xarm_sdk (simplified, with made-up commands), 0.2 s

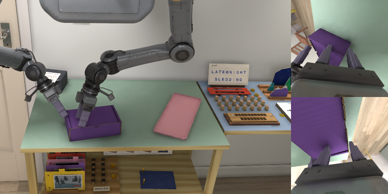R 130 46 84, -12 30 -95, -99 -9 10, 60. L 216 116 65, -30 -49 -82, 92 8 -39, 50. Base. Camera -1019 105 870, 83 -23 -50, -22 -97 8
right.set_servo_cartesian([130.3, 46.2, 83.9, 174.2, 18.0, -86.7])
right.set_gripper_position(542)
left.set_servo_cartesian([216.1, 116.1, 65.1, -154.6, 25.4, 106.3])
left.set_gripper_position(454)
base.move(0.0, 0.0, 0.0)

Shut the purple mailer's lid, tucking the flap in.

right.set_servo_cartesian([128.9, 44.7, 80.4, 173.5, 17.9, -86.8])
left.set_servo_cartesian([215.2, 116.5, 58.4, -155.9, 24.7, 106.0])
left.set_gripper_position(448)
base.move(-0.1, 0.1, 0.0)
